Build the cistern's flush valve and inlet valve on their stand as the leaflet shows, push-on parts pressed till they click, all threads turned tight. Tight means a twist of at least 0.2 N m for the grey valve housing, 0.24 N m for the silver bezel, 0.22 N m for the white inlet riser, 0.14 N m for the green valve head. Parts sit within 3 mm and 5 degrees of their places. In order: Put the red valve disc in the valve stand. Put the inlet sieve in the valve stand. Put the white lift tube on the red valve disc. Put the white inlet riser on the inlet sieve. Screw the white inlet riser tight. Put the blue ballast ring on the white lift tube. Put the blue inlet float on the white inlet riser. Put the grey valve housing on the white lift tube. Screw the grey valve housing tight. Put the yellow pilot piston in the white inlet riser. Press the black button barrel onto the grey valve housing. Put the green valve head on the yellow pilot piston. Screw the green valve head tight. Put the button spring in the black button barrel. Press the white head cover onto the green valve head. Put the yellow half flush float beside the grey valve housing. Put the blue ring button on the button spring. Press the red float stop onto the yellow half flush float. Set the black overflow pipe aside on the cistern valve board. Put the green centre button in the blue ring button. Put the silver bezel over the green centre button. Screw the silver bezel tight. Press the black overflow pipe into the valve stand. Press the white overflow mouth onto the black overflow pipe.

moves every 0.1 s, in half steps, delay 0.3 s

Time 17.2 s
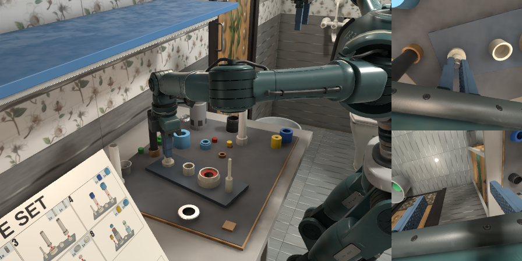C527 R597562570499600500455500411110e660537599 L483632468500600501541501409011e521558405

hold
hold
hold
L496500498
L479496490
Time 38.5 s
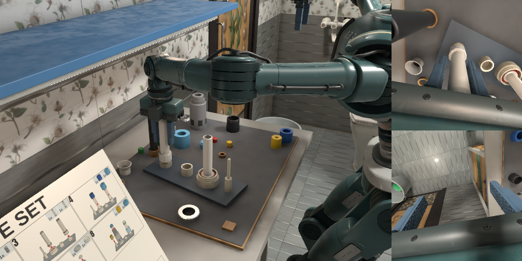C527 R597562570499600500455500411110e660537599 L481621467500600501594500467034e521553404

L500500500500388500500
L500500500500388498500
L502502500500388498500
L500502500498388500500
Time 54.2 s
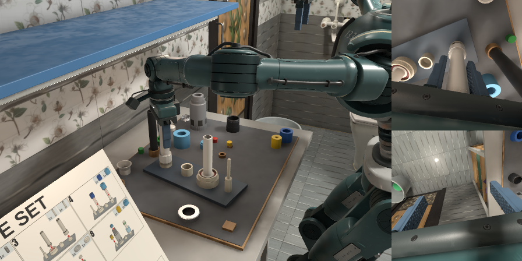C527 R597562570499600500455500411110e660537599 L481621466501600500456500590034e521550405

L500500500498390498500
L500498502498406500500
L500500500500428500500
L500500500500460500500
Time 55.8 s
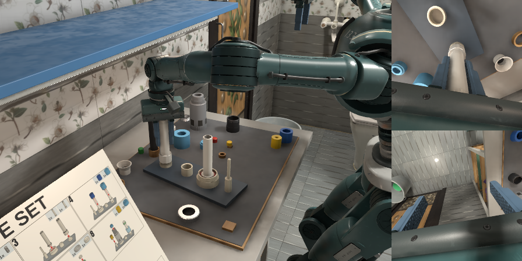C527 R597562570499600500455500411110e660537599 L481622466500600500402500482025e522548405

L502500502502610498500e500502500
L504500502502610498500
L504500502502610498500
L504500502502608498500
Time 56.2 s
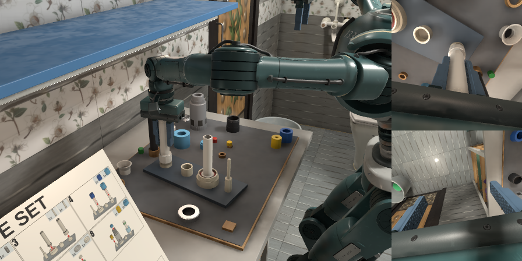C527 R597562570499600500455500411110e660537599 L481622466500600500411500546025e521550405

L504500502502608498500
L504500500502610498500
L504500500502610498500
L504500500502610498500e500500500
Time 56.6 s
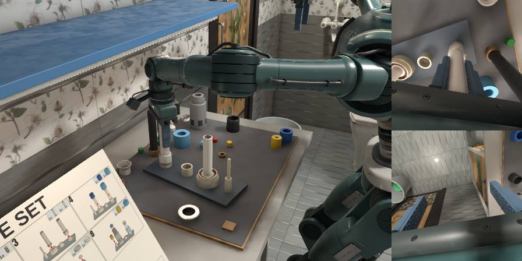C527 R597562570499600500455500411110e660537599 L481622466500600500471500596025e521551405

L504500500502608498500
L504500500502608498500
L504500500502608498500
L504500500502610498500
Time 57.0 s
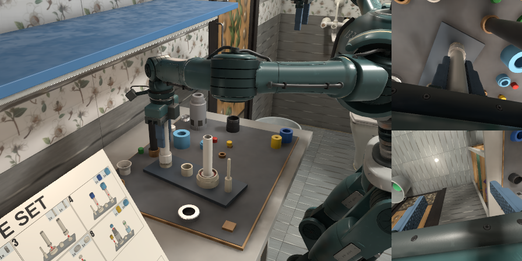C527 R597562570499600500455500411110e660537599 L481622466500600500548500588025e521552404

L504500500502610498500
L504500500502608498500
L504500500502608498500e500498500
L504500500502610498500
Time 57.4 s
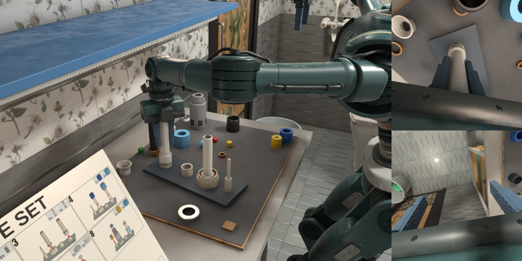C527 R597562570499600500455500411110e660537599 L481622467500600500596500527025e521553404

L504500500502610498500
L502500500502608498500
L502500500500606498500
L502500500500600498500
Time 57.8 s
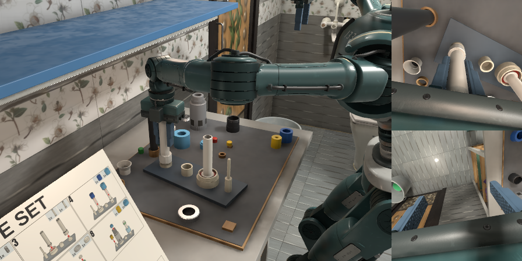C527 R597562570499600500455500411110e660537599 L481622467500600500586501450025e521553404

L502500500500592498500
L502500500500582498500
L502500500500578498500e498498504
L502500500500572498500
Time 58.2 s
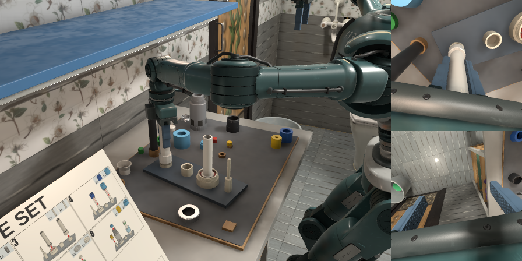C527 R597562570499600500455500411110e660537599 L481622466500600500527501404025e521555403

L502500500500568498500
L502500500500562498500
L502500500500554498500
L502500500500544498500
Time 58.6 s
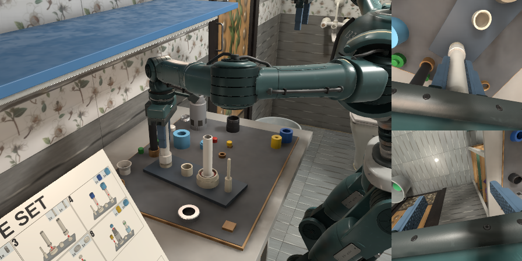C527 R597562570499600500455500411110e660537599 L481622466500600501470500405025e521555403

L502500500500536498500
L502500500500520498500
hold
hold
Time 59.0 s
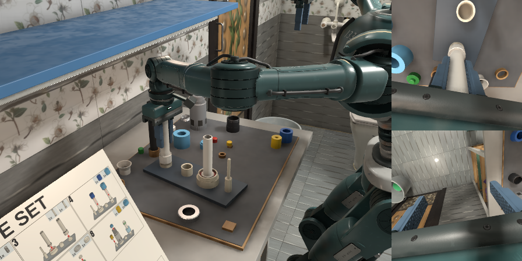C527 R597562570499600500455500411110e660537599 L481622466500600501435500424025e521556403

L502500500500480498510
L502500500500456498509
L502500500500426498500
L500500500500404498500e500492502
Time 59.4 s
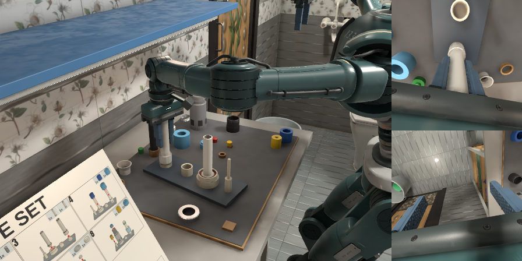C527 R597562570499600500455500411110e660537599 L481622466500600501429500430025e521556403

L500500500500392498500
L500498500498394500500
L500500500498408500500
L500500500500428500500
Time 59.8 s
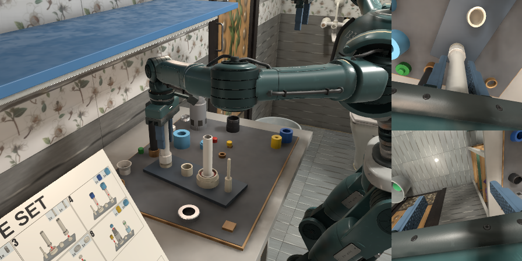C527 R597562570499600500455500411110e660537599 L481622466501600501470501405034e521556403

L500500500500458500500
hold
hold
L500500500500500500484
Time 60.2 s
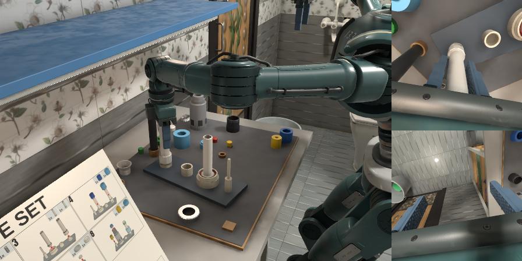C527 R597562570499600500455500411110e660537599 L481622466501600501536500407034e521555403

hold
hold
hold
L500500498500504500500
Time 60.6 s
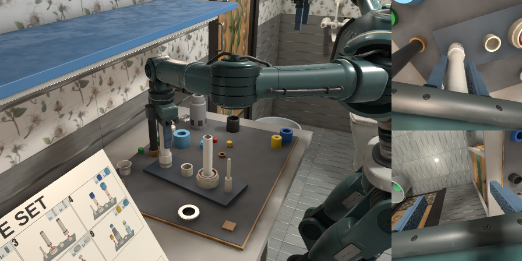C527 R597562570499600500455500411110e660537599 L481622466501600500542500409034e521555403

L500500498500524500500
L500500498500548500490
L500500498500568500500
L500500500500580500500e498498504
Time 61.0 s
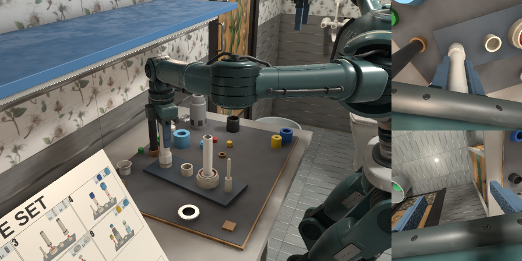C527 R597562570499600500455500411110e660537599 L481622467501600501541500409025e521555403

L500502500502576500500
L500502500502566500500
L500502500502554500500
L500502500502544500500
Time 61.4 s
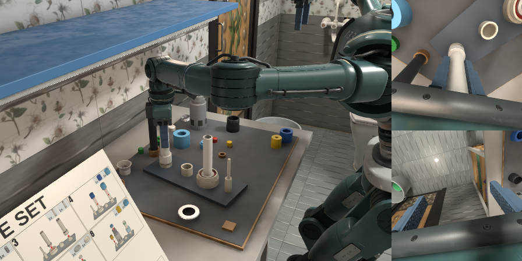C527 R597562570499600500455500411110e660537599 L481622466501600500498500400025e521555403

L500500500502526500500
hold
hold
L502500500502504500510
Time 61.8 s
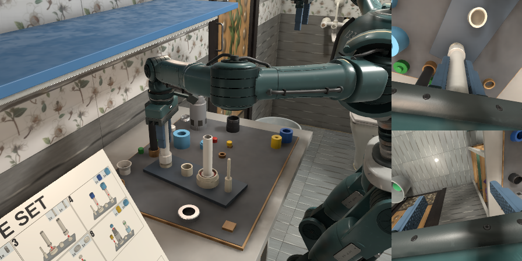C527 R597562570499600500455500411110e660537599 L481622466501600500462501408025e521556404

L502500500502504500509
hold
hold
L502500500
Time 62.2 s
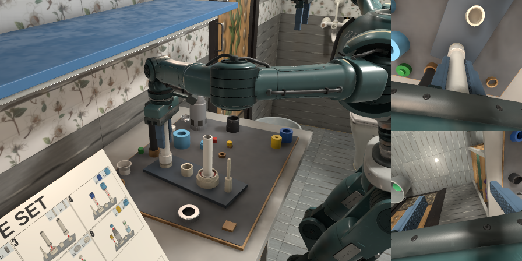C527 R597562571499600500455500411110e660537599 L481622466501600500459500409026e521556404

L519498492
L539496485
L559494479500498500500
L575494480500494500521
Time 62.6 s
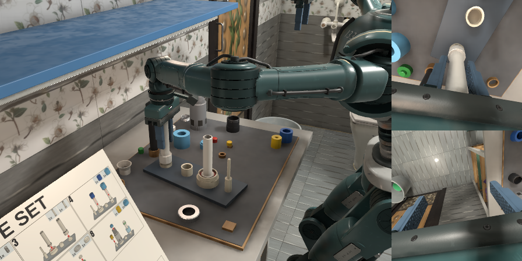C527 R597562570499600500455500411110e660537599 L482622466501600501457501410034e521556403

L588498495500492500500e515486465
L595500513500488500500e509492481
L599502528498484500500e500496500
L599506536500482500500e493496519
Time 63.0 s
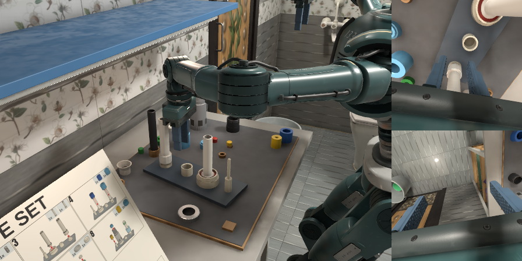C527 R597562570499600500455500411110e660537599 L495621462501600501460501409040e524555394

L598510542500480498500
L596508547500478498500
L594510551500478500500
L592510553500476500500
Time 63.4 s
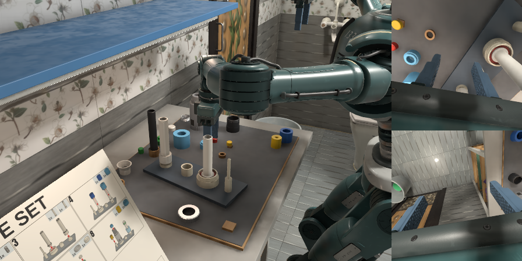C527 R597562570499600500455500411110e660537599 L514622467500600501469501405055e525554393

L593512555500476500500
L591512557500476500500
L591512557500478500500e489502595
L591512557502478500500
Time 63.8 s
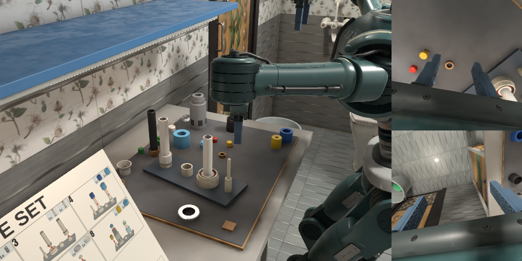C527 R597562570499600500455500411110e660537599 L537624479500600500487500401055e521554405

L589512559502478500500
L587512559500480498500
L585514559500482500500
L581514558500486500500
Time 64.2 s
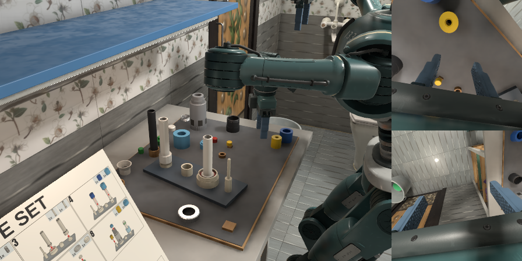C527 R597562570499600500455500411110e660537599 L556626491500600501503501400055e519555425

L564512547502490500500
L543510533502494500500
L521506516
hold
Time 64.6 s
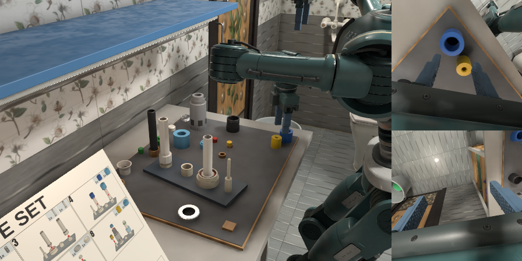C527 R597562570499600500455500411110e660537599 L574629504500600500514500401055e523558448

hold
hold
hold
hold
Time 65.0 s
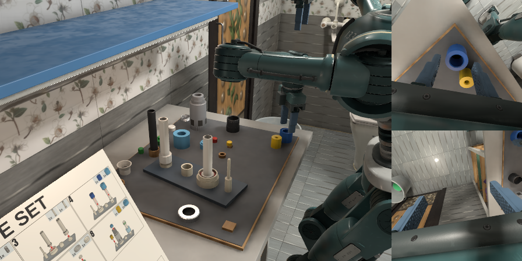C527 R597562570499600500455500411110e660537599 L578630507500600501516501401055e525560455

L498500500
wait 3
L498518500500498498500
L500532500498498498483
L500524500
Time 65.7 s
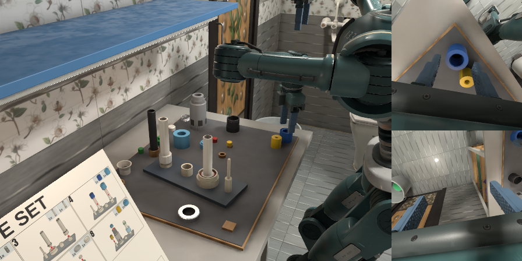C527 R597562570499600500455500411110e660537599 L578630507500600501516501401055e525560454

L500508500500500500500
hold
hold
hold
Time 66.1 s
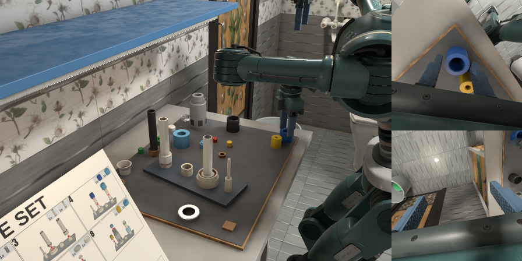C527 R597562570499600500455500411110e660537599 L578635507501600500517500401044e525563455

L500478498
L498454496
L491436493
L481430485
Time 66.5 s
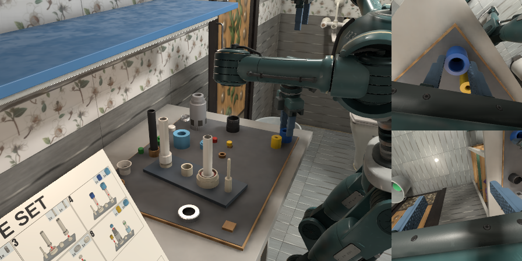C527 R597562570499600500455500411110e660537599 L578634506501600500517500401040e525563455

L468430474
L457436463e485456439
L444442452
L435446443
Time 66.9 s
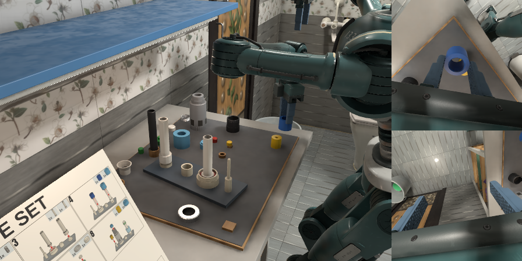C527 R597562570499600500455500411110e660537599 L575621504500600500517500401040e524556451

L429454435
L426460432
L426466430
L424470430
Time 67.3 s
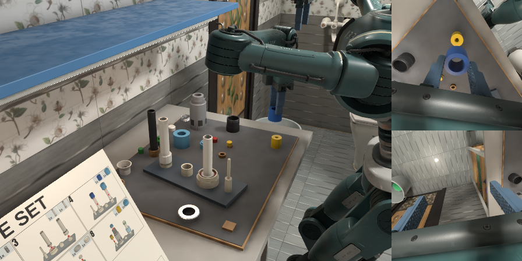C527 R597562570499600500455500411110e660537599 L562608493500600501517501401040e520548434

L424474428
L424476428e526498400
L424478426
L424480426
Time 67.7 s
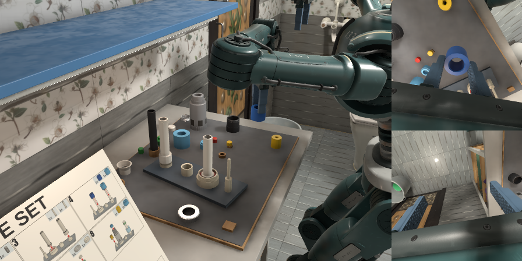C527 R597562570499600500455500411110e660537599 L546601479500600501517501401040e521548410

L426482426
L424484426
L424488428
L428494431
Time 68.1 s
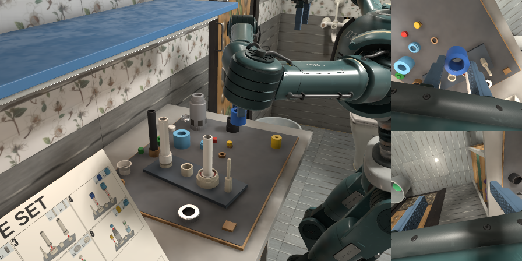C527 R597562570499600500455500411110e660537599 L530597463500600500517500401040e527549389

L444498446
L459502463
L478502482
hold
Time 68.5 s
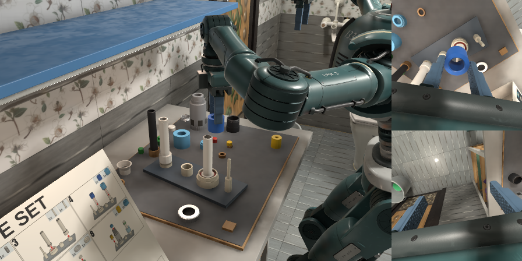C527 R597562570499600500455500411110e660537599 L514595448500600500517500402040e534552377

hold
hold
hold
hold
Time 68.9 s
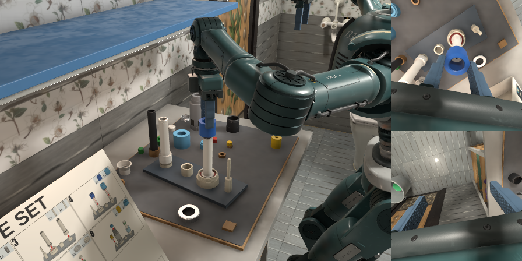C527 R597562570499600500455500411110e660537599 L510595444500600500517500402040e536553374

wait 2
L500508500
L500518500
L500528500
L500532500e502502498
L502546500
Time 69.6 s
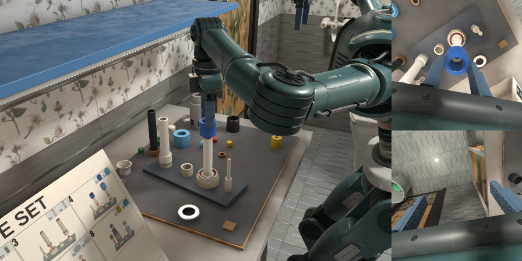C527 R597562570499600500455500411110e660537599 L510595444500600500517500401040e536553375

L502560500
L500570500
L498572500
L500568500
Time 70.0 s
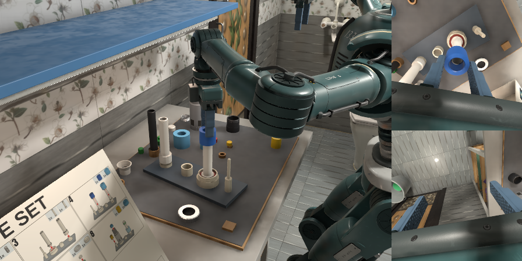C527 R597562570499600500455500411110e660537599 L511603445500600500517500401040e537554374

L502562500
L500546500
L500530500
L500514500
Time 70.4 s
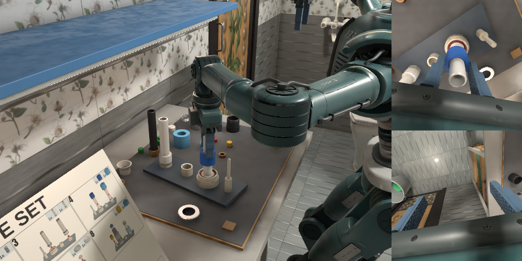C527 R597562570499600500455500411110e660537599 L511618445500600500517500401040e536559374

hold
hold
hold
L500500500500500500510
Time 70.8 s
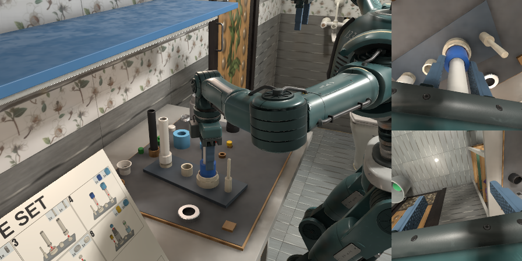C527 R597562570499600500455500411110e660537599 L511625445500600500517500401040e536561374

hold
hold
hold
L488498497
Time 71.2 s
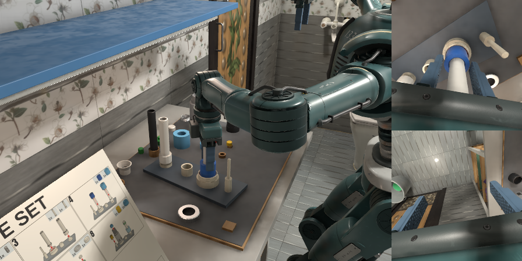C527 R597562570499600500455500411110e660537599 L511625445500600500517500401050e536561374

L467496493
L453494492
L447494494
L453494510500502504517e483492519
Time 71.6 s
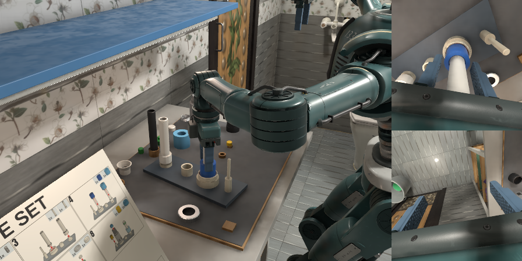C527 R597562570499600500455500411110e660537599 L509625444500600500517500401050e536561374

L465494537499502510500e477492534
L473496566497500516500e464494555
L473496590496498524500e457492572
L472496607495498533500e455492588
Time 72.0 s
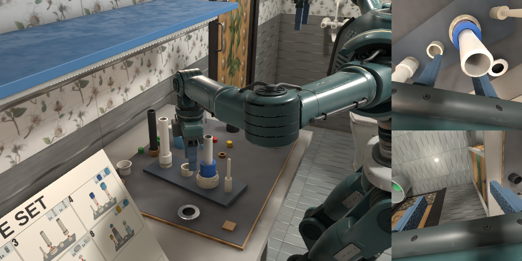C527 R597562570499600501455500411110e660537599 L499623445498600500517501401057e534560377

L477500610495500535500
L479504610495500537500
L481506610495500537500
L487508609495500535500
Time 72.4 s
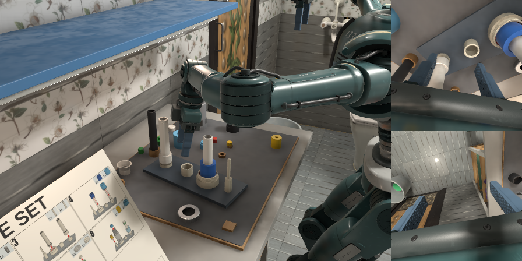C527 R597562570499600500455500411110e660537599 L493623465480598497517500402067e525558392

L494510607494502531500
L499514590496502522500
L501514564499500514500
L501512536501500508500
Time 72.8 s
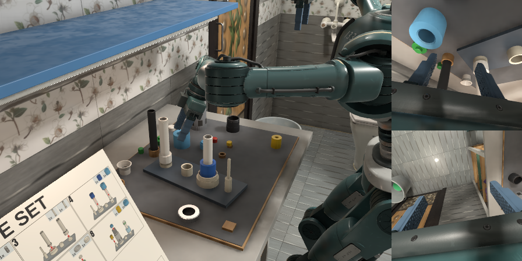C527 R597562570499600500455500411110e660537599 L490624488456589493517501401067e519559415

hold
L500502502
hold
hold
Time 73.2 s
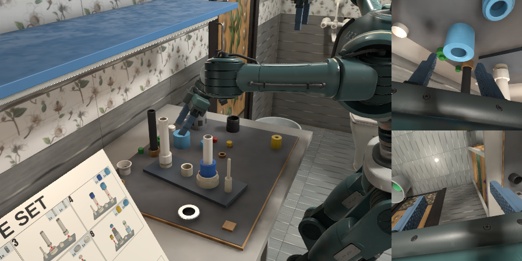C527 R597562570499600500455500411110e660537599 L490627500447585492517501401067e519562431

L500518498
L500538498498500500500
L500546498
L500538502
L500522500
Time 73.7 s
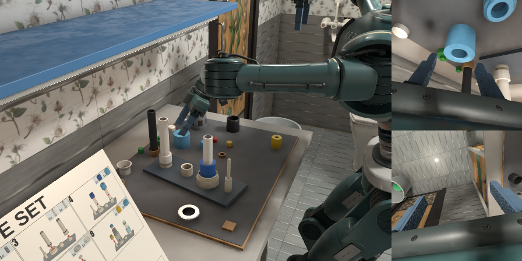C527 R597562570499600500455500411110e660537599 L490628500447585492517501401067e519562431

hold
hold
L500500500500500500483
hold
